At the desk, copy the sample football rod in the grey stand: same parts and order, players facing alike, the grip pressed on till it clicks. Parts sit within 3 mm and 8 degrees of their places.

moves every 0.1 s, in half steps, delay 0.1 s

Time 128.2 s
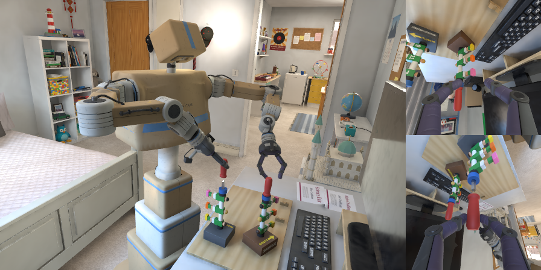C519 R528601460566570527462500593017t500483645i500516646e436548412 L581621481503570428600500504041t500529646i500471647e595556583

R501508502
R498510501
R497510500
R497508500
R498508501
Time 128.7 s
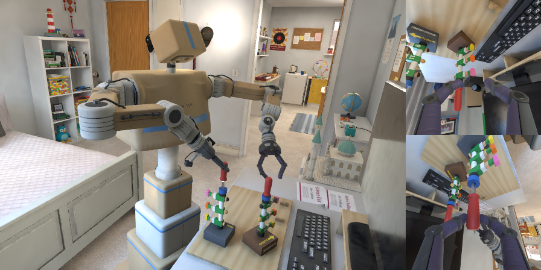C519 R529604460566570527462500593017t500483645i500516646e436550412 L581621481503570428600500504041t500529646i500471647e595556583

R498508501
R497508502
R497508502e504498502
R498510501e504500502
R497510500e501506502
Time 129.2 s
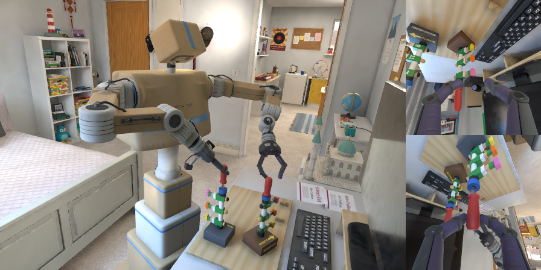C519 R529607460566570527462500593017t500483645i500516646e436551412 L581621481503570428600500504041t500529646i500471647e595556583

R497508500e501508502
R497508500e501512502
R498510501e500510500
R498510501e500508500
R498508501e504506502
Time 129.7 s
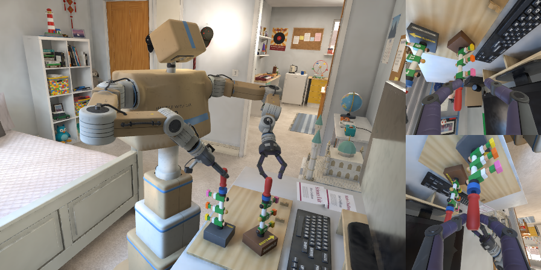C519 R529610460566570527462500593017t500483645i500516646e436553412 L581621481503570428600500504041t500529646i500471647e595555583

R497508500e501510502
R497508500
R498508501
R497512502
R496516501
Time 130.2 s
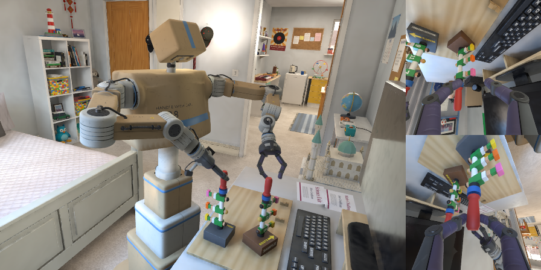C519 R529612460566570527462500593017t500483645i500516646e436555413 L581621481503570428600500504041t500529646i500471647e595555583

R494520499
R496524501
R496526501
R493530500
R497498500500500500500
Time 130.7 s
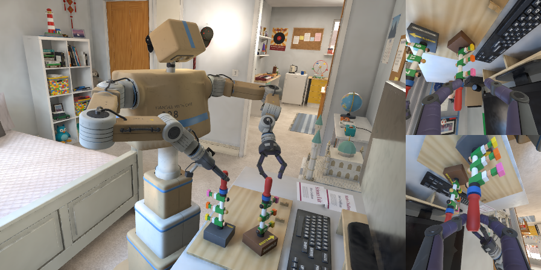C519 R530613460567569527462500593016t500483645i500516645e436556413 L581621481503570428600500504041t500529646i500471647e595555582

hold
hold
hold
hold
hold
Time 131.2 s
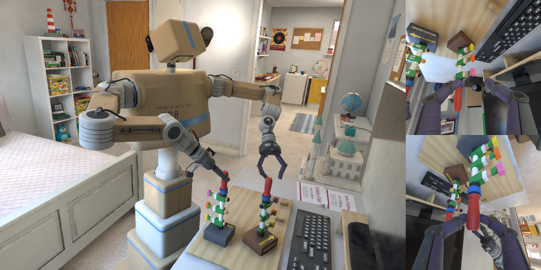C519 R530613460567569527462500593016t500483645i500516646e435556413 L581621481503570428600500504041t500529646i500471647e595555583

R497498502
R497494502
R498492501
R498490501
hold
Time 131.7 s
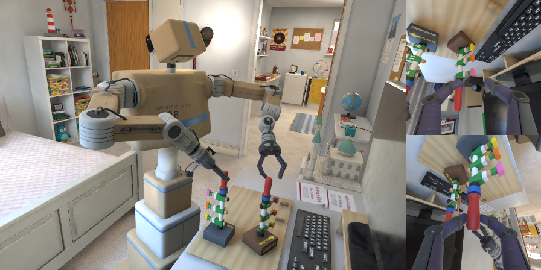C519 R530612460567569527462500593017t500483645i500516646e436556413 L581621481503570428600500504041t500529646i500471647e595555583

hold
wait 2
R497496500
R497500500
hold
R497500500
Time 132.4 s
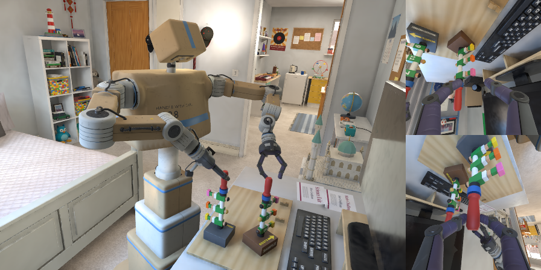C519 R530612460567569527462500593017t500483645i500516646e435556412 L581621481503570428600500504041t500529646i500471647e595555583

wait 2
R497496502
Rt500523489i500467482
Rt500508497i500487496
Rt500499500i500501500
Rt500497500i500503500
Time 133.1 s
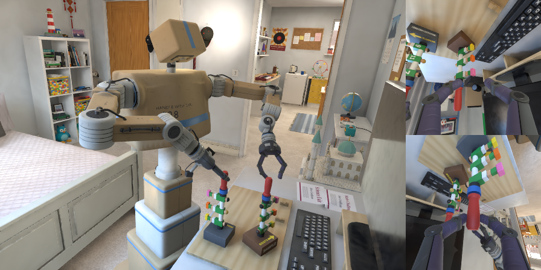C519 R530612459567569527462500593018t500482645i500517646e435556412 L581621481503570428600500504041t500529646i500471647e595555583

Rt500496500i500504500
Rt500482500i500518499
Ri500517500
Rt500489500i500513500
hold
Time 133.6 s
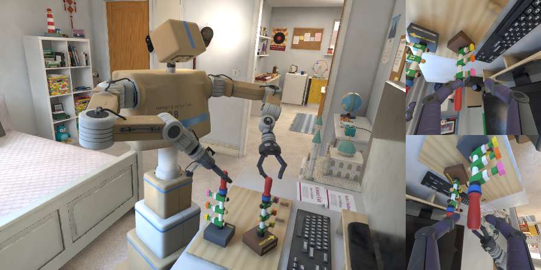C519 R530612459567569527462500593052t500465646i500533646e435556412 L581621481503570428600500504041t500529646i500471647e595555583

Ri500501500
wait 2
R494494499
R484478494
R473462490
R462448481
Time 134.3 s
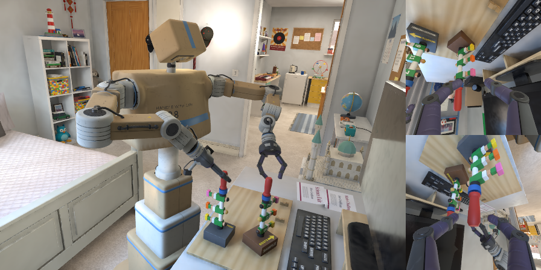C519 R528610459567569527462500593055t500464646i500535646e434555412 L581621481503570428600500504041t500529646i500471647e595555583

R456446470
R464464442
R474488415
R485502417
R491506435
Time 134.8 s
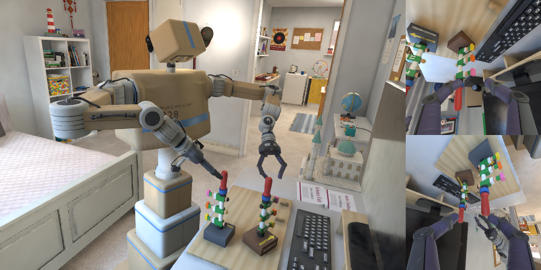C519 R519601444567569527462500593055t500464646i500535646e420549411 L581621481503570428600500504041t500529646i500471647e595555583

R494502465
hold
hold
hold
hold
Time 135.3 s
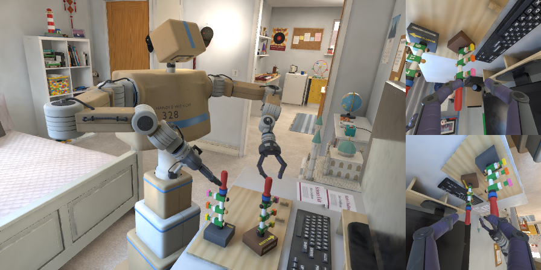C519 R518602437567569527462500593055t500464646i500535646e416550411 L581621481503570428600500504041t500529646i500471647e595555583

hold
R500498503e503492500
hold
hold
hold
R498498501
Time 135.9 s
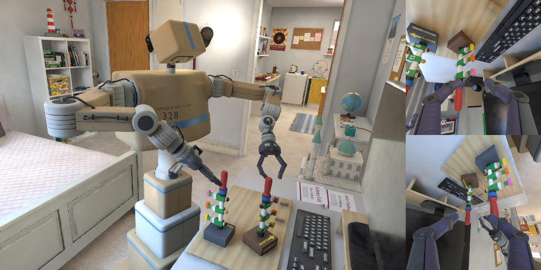C519 R518602437567569527462500593055t500464646i500535646e416548411 L581621481503570428600500504041t500529646i500471647e595556583

hold
hold
hold
hold
hold
